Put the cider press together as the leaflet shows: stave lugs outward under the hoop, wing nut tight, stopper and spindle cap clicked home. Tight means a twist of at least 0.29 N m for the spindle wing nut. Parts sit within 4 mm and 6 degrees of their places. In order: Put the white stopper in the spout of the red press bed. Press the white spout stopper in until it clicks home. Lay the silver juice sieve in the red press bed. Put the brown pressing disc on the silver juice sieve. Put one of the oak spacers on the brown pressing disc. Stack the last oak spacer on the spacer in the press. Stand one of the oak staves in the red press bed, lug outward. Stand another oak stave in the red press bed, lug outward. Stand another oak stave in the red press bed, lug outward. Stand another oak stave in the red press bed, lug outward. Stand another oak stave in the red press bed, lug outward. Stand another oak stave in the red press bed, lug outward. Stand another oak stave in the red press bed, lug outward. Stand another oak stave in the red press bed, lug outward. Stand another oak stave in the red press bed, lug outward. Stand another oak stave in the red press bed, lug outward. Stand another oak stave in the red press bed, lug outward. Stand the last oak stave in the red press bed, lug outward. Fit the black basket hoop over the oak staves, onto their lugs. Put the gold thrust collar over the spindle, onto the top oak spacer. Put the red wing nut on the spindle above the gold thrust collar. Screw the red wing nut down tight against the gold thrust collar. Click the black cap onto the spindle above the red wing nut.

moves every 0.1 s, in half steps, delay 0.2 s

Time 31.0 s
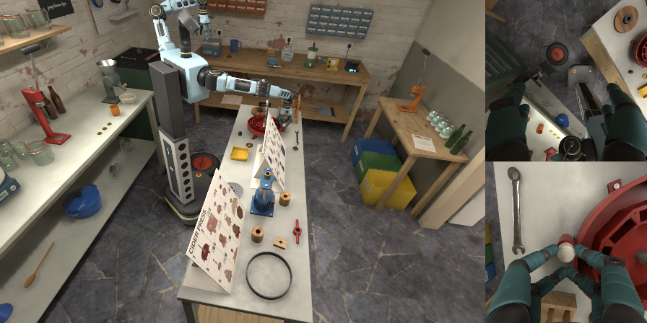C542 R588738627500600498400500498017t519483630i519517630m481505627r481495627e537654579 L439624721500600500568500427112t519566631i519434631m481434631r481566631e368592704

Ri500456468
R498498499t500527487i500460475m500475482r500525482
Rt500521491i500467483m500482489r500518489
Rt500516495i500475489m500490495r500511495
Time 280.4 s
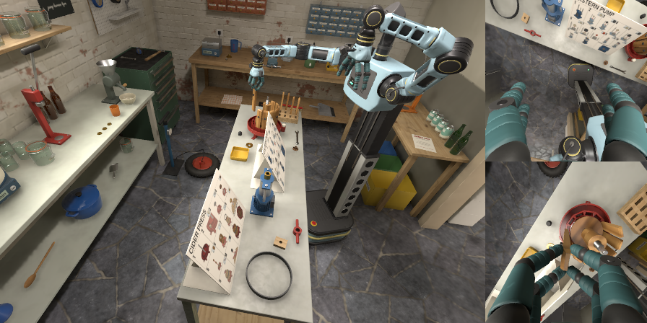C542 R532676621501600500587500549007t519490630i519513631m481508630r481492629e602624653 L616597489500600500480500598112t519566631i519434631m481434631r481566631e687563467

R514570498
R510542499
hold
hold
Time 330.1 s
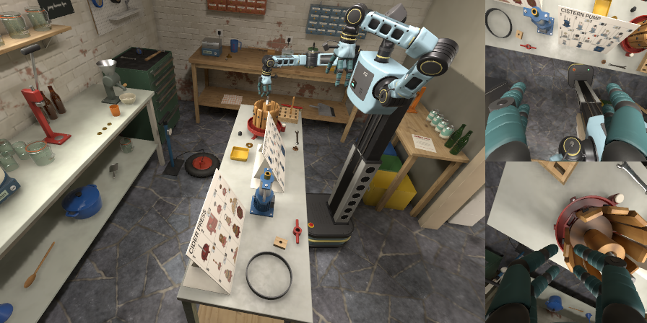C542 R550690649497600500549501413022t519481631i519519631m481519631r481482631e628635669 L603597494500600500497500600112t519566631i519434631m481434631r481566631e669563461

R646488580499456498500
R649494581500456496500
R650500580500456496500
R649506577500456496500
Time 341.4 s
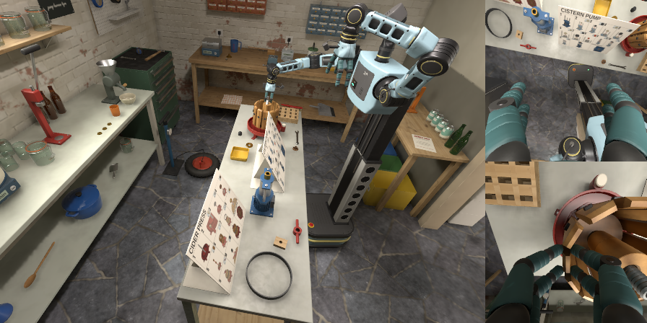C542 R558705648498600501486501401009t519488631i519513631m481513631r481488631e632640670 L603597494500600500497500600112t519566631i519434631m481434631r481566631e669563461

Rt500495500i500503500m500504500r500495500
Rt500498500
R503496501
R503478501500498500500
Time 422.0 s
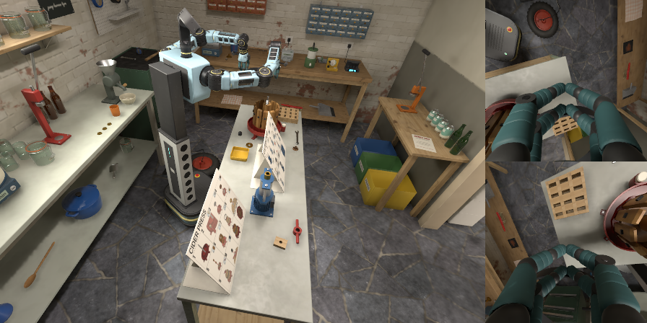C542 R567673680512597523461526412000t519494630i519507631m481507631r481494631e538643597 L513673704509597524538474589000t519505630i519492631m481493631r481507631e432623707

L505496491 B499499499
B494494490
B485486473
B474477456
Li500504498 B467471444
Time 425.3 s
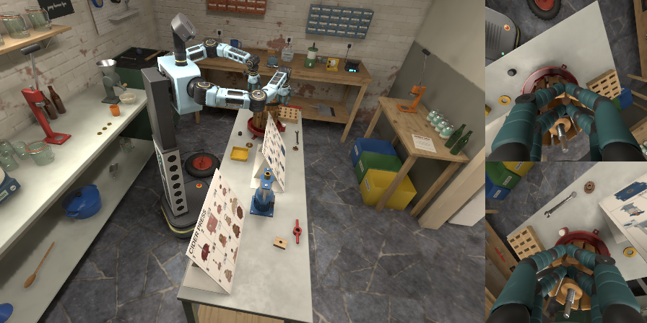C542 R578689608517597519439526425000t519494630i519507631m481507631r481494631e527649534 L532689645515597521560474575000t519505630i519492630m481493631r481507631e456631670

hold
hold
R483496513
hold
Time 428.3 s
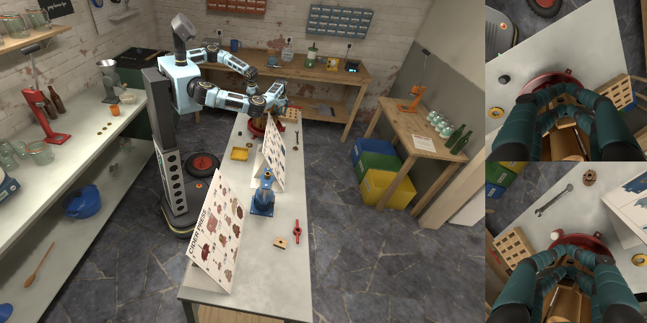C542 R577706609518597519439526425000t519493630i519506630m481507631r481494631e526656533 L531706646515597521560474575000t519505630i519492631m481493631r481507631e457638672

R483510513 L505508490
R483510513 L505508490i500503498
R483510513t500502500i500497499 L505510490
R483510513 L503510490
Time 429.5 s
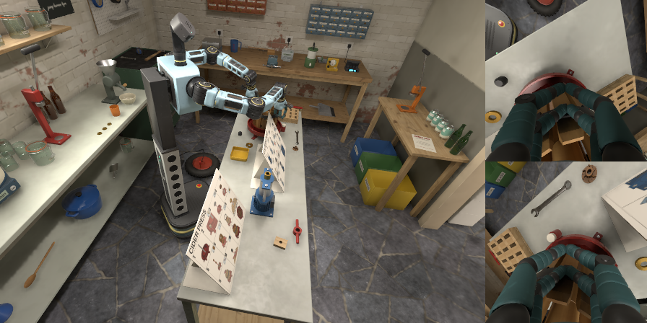C542 R576712609518596520439527425000t519493630i519506630m481506630r481493631e526658533 L531712646516596521560474576000t519505630i519492630m481495630r481508631e457641672

hold
hold
Lr500496498
hold
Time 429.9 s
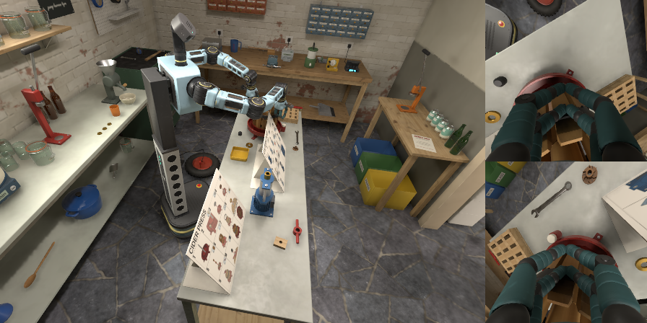C542 R577712609518596520439526425000t519493630i519506630m481506630r481493631e526658533 L531712646516596521560474576000t519505630i519492630m481494630r481507631e457641672

R500496500 L492494503
R506490492r500504498 L483486511
R511474489 L477462515i500504499
R509450489m500497498 L477432515
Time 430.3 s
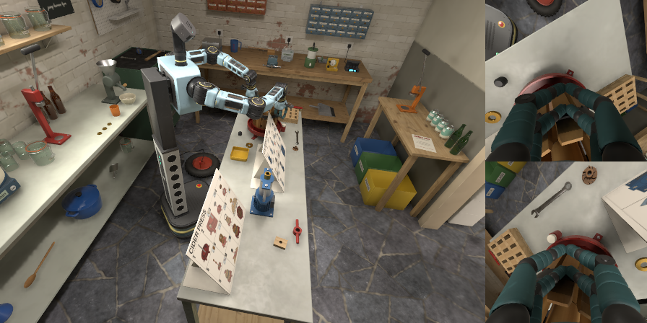C542 R578711608517596520439526425000t519493630i519506630m481506631r481493631e526658533 L530711647516596521560474575000t519505630i519492630m481494630r481507630e456640673

R504436494 L469410516498500502500
R500438496 L446404525496500504500m500503499
R498454500 L424406535494500506500
R496474502 L409410544492500507500
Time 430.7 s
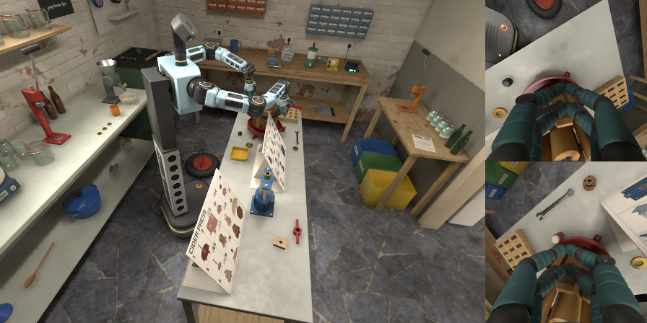C542 R580702607518596520439527425000t519493630i519506630m481506630r481494631e526655532 L525698650516597520560474576000t519505630i519492630m481494630r481507630e451633679

L403412548492500507500
L401412548491500509500
L401412548491500509500
L401412546491500509500
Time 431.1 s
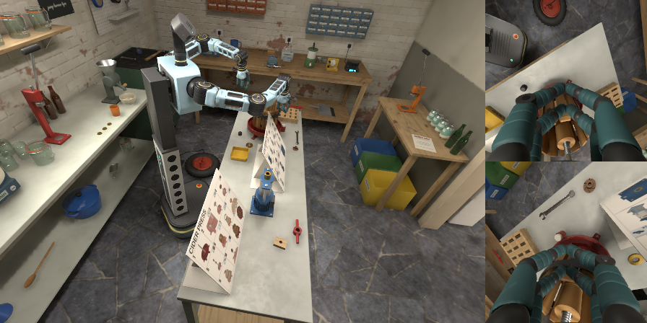C542 R579699607518596520439526425000t519493630i519506630m481507630r481494630e526654533 L509682658513598515561480577000t519505630i519492630m481494630r481507630e437626691

L399412546491500509500
L399414546493498510500
L399414548493500510500
L401414548491500509500e417484521
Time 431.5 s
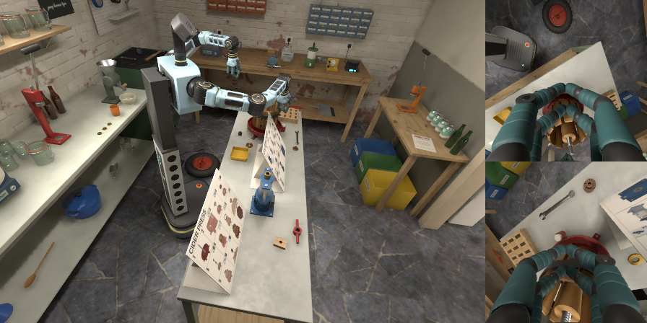C542 R579699607517596520439526425000t519493630i519506630m481507630r481494630e526654533 L494668665510599511562486577000t519505630i519492630m481494630r481507630e425623697

L401412548491500509500
L401412546491500509500
Rm500497499 L401414544491500509500e428492505
L401416544491500509500e424480495
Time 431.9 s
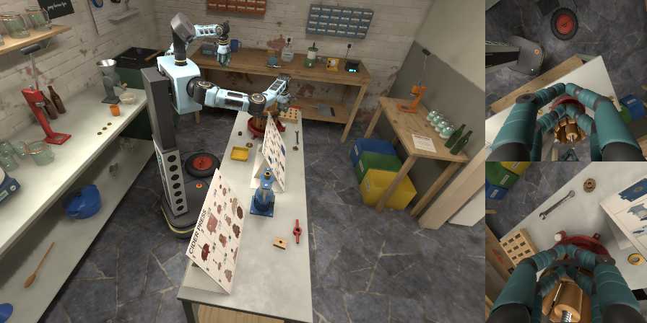C542 R579699607517596520439526425000t519493630i519506630m481507630r481494630e526653533 L476653673506600506562492578000t519505630i519492630m481494630r481507630e409620702

L411424538494500508500e431474490
L428436532496500508500e447476489
L451456521e469482490
L473478510498500504500
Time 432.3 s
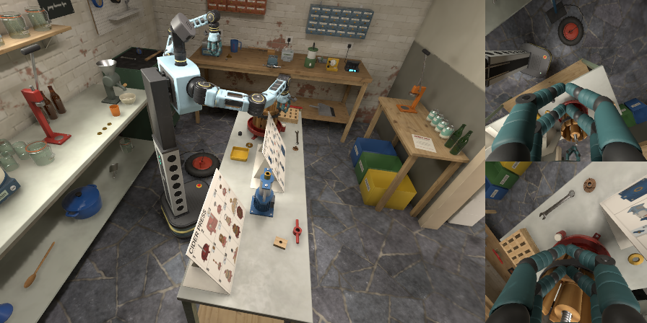C542 R579699607518596520439526425000t519493630i519506630m481507630r481494630e526654533 L460639681502600501562498578000t519505630i519492630m481494630r481507630e395618702

hold
Lr500497498
L498498498
hold
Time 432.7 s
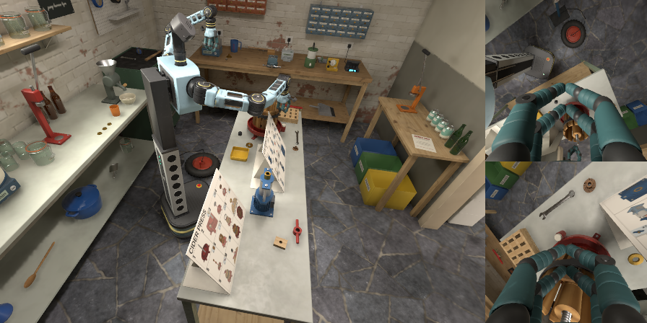C542 R579699607518596520439526425000t519493630i519506630m481507630r481494630e526654533 L456635683500600500562500578000t519505630i519492630m481494630r481507630e390616701

Rt500499501i500499500m500499500r500499500 Li500503499
Rt500486505i500515505m500515505r500485505
Rt500465506i500540506m500539506r500465506 Lr500496499
Rt500446501i500547503m500545503r500456503
Rt500461498i500540499m500538499r500455497
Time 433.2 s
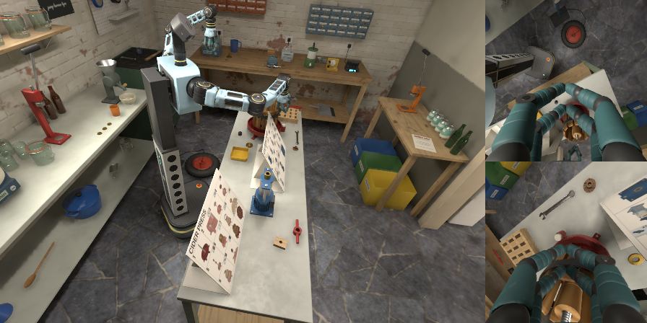C542 R579699607518596520439526425003t519490632i519509632m481509631r481490632e526654533 L456635683500600500562500578000t519505630i519492631m481494630r481507630e390616701

Rt500473494i500531494m500531494r500467494
hold
Ri500510496
Rr500497499
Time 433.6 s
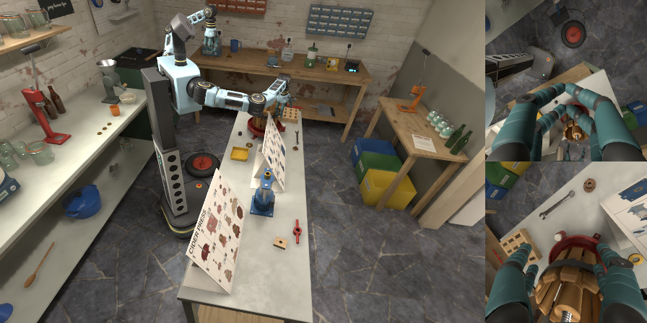C542 R579699607518596520439526425102t519439633i519557635m481556634r481442634e526654533 L456635683500600500562500578000t519505630i519492631m481494631r481507630e390616701

R498486498500502500500t500512500i500489500m500489500r500511500
R498462498498506502500i500488500m500488500r500512500
R490428495498512502500t500510500i500489500m500489500r500511500
R477394490496520504500t500510499i500491499m500490499r500510499
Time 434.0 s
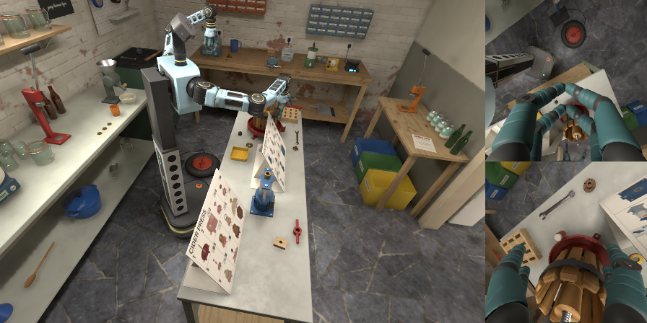C542 R579699607518596520439526426112t519436632i519565632m481564631r481436632e526653533 L456635683500600500562500578000t519505630i519492631m481494631r481507630e390616701

R449382477494526506500t500510499i500490499m500490499r500511499
R416388461494530508500t500510496i500490498m500489496r500511496
R385416447493530510500t500512488i500489491m500488489r500512489
R364448435493530510500t500517482i500486485m500482482r500517482
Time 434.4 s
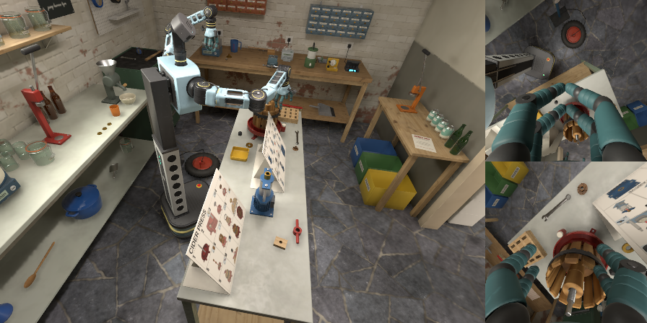C542 R576683605518597516431524432083t519452631i519550631m481550631r481451631e527647533 L456635683500600500562500578000t519505630i519492631m481494631r481507630e390616701

R356480429493528510500i500484484r500514485
R352508429493528512500t500504499i500489497m500491498r500509498
R362540433493530512500t500502498i500497496m500497496r500503496
R376576440493532514500t500505497i500496498m500495497r500506497
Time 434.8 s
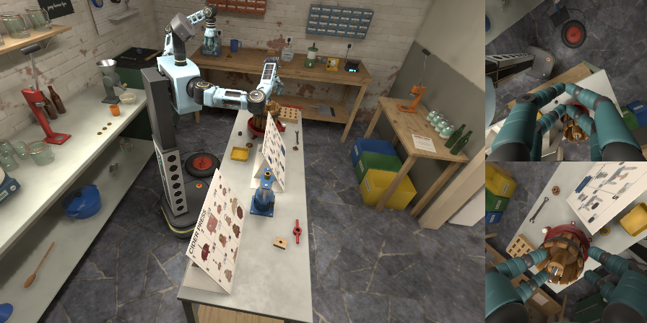C542 R551672594516598510417519447045t519471614i519532617m481530615r481470615e524645517 L456635683500600500562500578000t519505630i519492631m481494631r481507630e390616701

R401608452493534514500t500513491i500484491m500483490r500517490
R428636465495532514500t500500499i500499499m500499499r500501499
R457652479497530514500i500503498m500505500r500495500e483534477
R479660489497528512500t500493502i500507499
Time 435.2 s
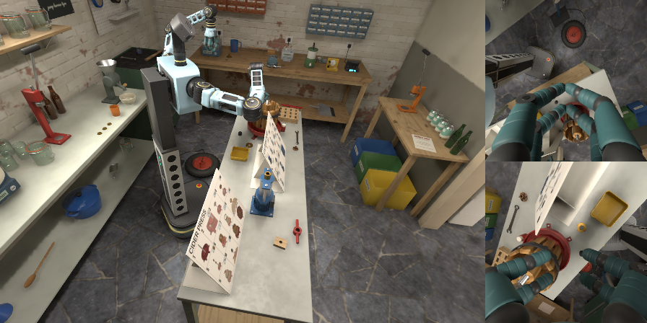C542 R532683585513599504409514462033t518476611i519525615m481523612r481477613e520648508 L456635683500600500562500578000t519505630i519492631m481494631r481507630e390616701

R490662493497526510500
R494664498499524508500t500499500 L498500500
R496662498499524508500
R496656498502524506500
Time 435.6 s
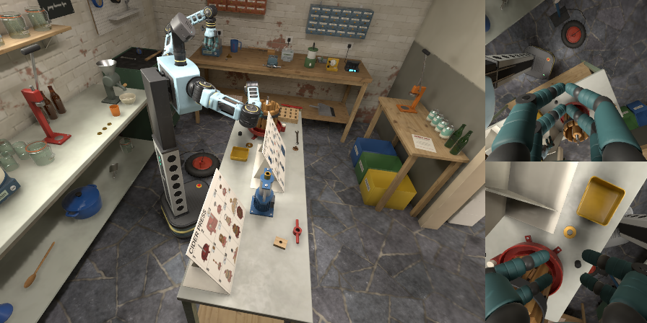C542 R527711582506600500402506479039t519472612i519528613m481527612r481473612e518655506 L456635683500600500562500578000t519505630i519492631m481494631r481507630e390616701

R498636498502522506500
R498606498502516504500
R498568498502510502500 Li500504498
R498534498
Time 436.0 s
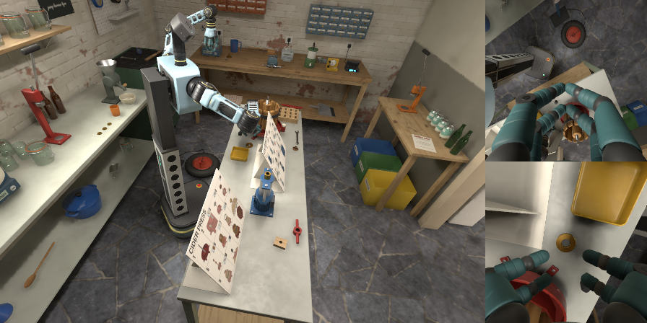C542 R527739582501600499400501493040t519472612i519528612m481528612r481472612e517665509 L456635683500600500562500578000t519505630i519492631m481494631r481507630e390616701

hold
hold
hold
hold
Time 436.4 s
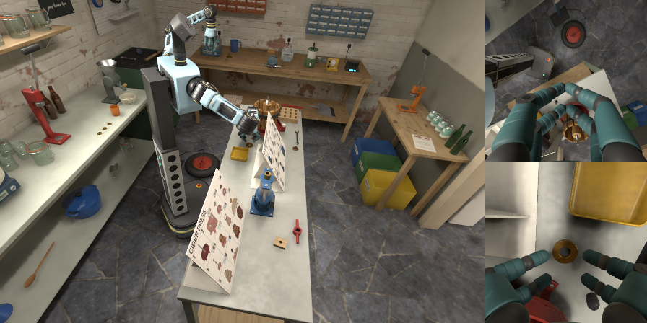C542 R526748582499600500400499498040t519472612i519528612m481528612r481472612e516669510 L456635683500600500562500578000t519505630i519492630m481494631r481507630e390616701

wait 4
R500498500
hold
hold
hold
R498514498
R500528498
R500540498 Li500503498
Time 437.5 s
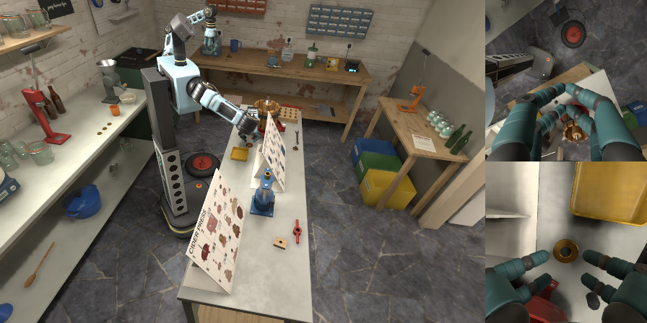C542 R527748582500600500400500498040t519472612i519528612m481528612r481472612e516669510 L456635683500600500562500578000t519505630i519492630m481494631r481507630e390616701

R498544500
R498542500500500498500 Li500503499
R500538500 Lm500503498
R498524500
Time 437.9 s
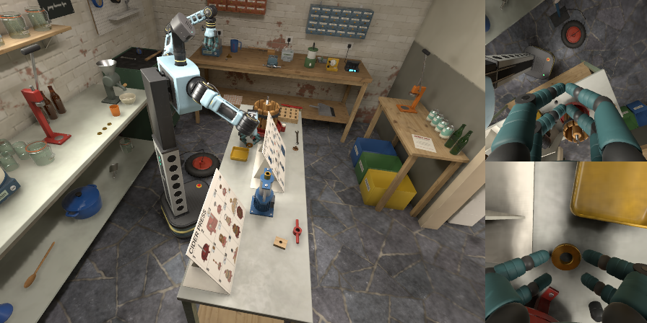C542 R527754582499600500400499498040t519472612i519528612m481528612r481472612e516671511 L456635683500600500562500578000t519505630i519492630m481494631r481507630e390616701

hold
Lr500497499
Lm500503499
hold
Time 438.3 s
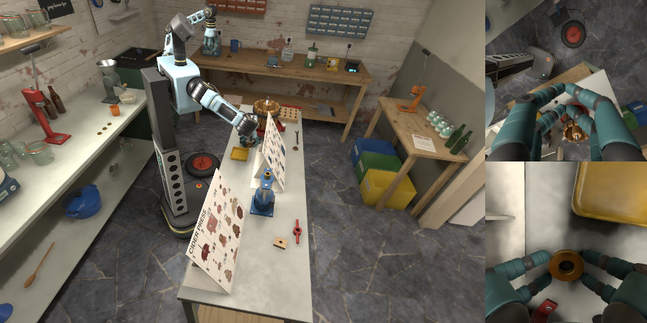C542 R527759582500600500400500498040t519472612i519528612m481528612r481472612e516673513 L456635683500600500562500578000t519505630i519492630m481494630r481507630e390616701

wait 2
Rt500503497i500497497m500497497r500502497
hold
Rr500502498
Rt500504499i500496499m500496499r500504499
Rt500504499i500496499m500496499r500504499
Rt500505499i500495499m500496499
Rt500505500i500497500m500495500r500501500
Rt500505500i500501500m500495500 Li500504499
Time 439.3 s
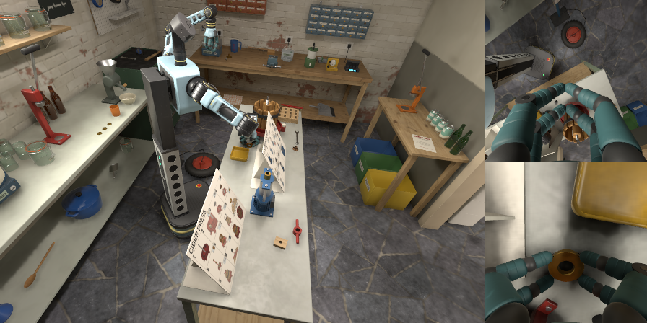C542 R527759582500600500400500498030t519477609i519523609m481523609r481476610e516673513 L456635683500600500562500578000t519505630i519492630m481493630r481507630e390616701

Rt500500501i500499500m500499500r500501499
Rt500501498i500496498m500498498r500505497 Lr500496499
Rt500502498i500495498m500496497
Rt500503498i500495498r500505498
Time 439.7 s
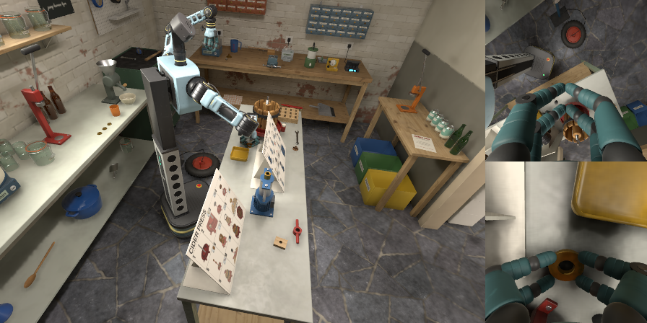C542 R527759582500600500400500498024t519481609i519521609m481520609r481478609e516673513 L456635683500600500562500578000t519505630i519492631m481493630r481507631e390616701

Ri500495498m500495498
Rt500504498i500494497m500494497r500506498 Lr500497498
R500488498
R498466498i500493497m500493497r500507497e506482494
R498432502t500505497i500492496m500492495r500508496
R494394504
R492366505
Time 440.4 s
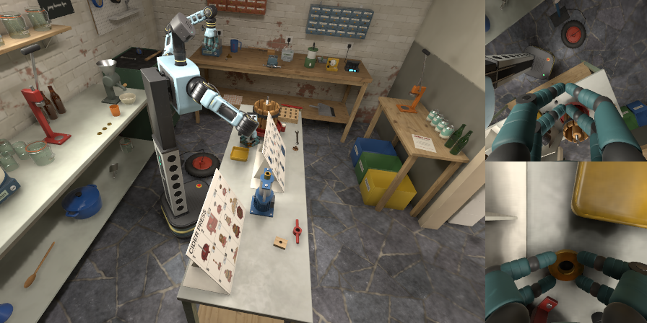C542 R527757582500600500400500498023t519481608i519520609m481520609r481479609e516672512 L456635683500600500562500578000t519505630i519492631m481493630r481506630e390616701

R490350507
R490344507
R489342509
R493342512e515452509
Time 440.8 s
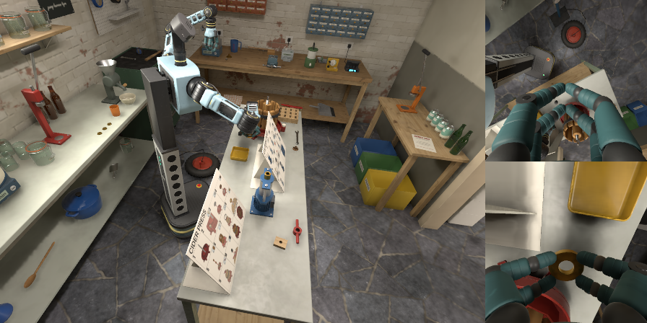C542 R526732583501600500400501498023t519481608i519520609m481520609r481479609e517662508 L456635683500600500562500578000t519505630i519492631m481493630r481507630e390616701

R497342518e521452523
R508348533
R523356552m500491495r500509495
R543380575
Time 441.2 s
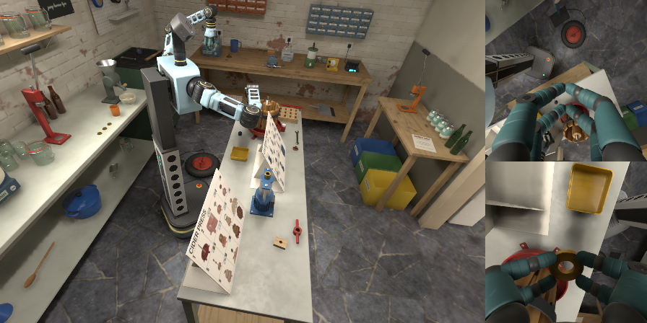C542 R525708585501600500400501498022t519481608i519519609m481520609r481479609e519656509 L456635683500600500562500578000t519505630i519492631m481493630r481507630e390616701

R562410598e535456616 Lm500504499
R577442615e528454628
R586470624 Lr500496499
R588490624 Li500503498
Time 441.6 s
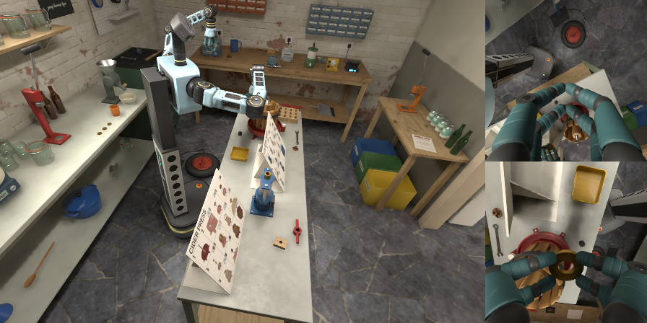C542 R534685599500600499400500498022t519482608i519519609m481520609r481479609e526647529 L456635683500600500562500578000t519505630i519492631m481494630r481507630e390616701

R585502618
R570512597502502496500
R548520565
R526520536
